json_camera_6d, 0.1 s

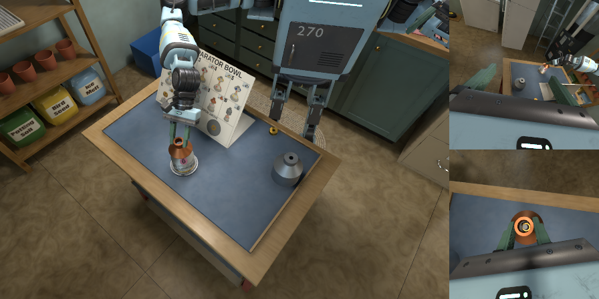R -154 -26 904, -17 91 38, -95 -25 17, 36. L 488 -250 628, -77 64 4, -59 -74 34, 110. Base. Camera 903, 0 -56 -83
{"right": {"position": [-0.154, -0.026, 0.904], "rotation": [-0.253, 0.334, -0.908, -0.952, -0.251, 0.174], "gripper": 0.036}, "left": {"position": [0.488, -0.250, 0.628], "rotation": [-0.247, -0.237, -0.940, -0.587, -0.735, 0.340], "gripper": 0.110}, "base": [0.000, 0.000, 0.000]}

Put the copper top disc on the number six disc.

{"right": {"position": [-0.154, -0.015, 0.920], "rotation": [-0.253, 0.331, -0.909, -0.952, -0.250, 0.174], "gripper": 0.000}, "left": {"position": [0.488, -0.250, 0.628], "rotation": [-0.247, -0.237, -0.939, -0.586, -0.735, 0.340], "gripper": 0.110}, "base": [0.000, 0.000, 0.000]}
